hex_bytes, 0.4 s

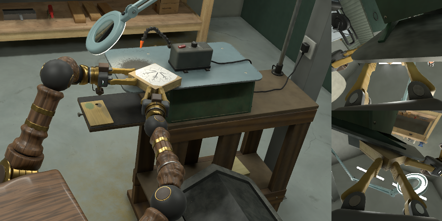R 63 828 1310, -3 3 100, -100 0 -3, 23. L -22 832 1402, 99 0 12, -12 1 99, 53. Camera 1047, 7 57 82, 99 -12 0

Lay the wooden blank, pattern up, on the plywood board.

7938027F3800800800C8278B8038008008008007F6
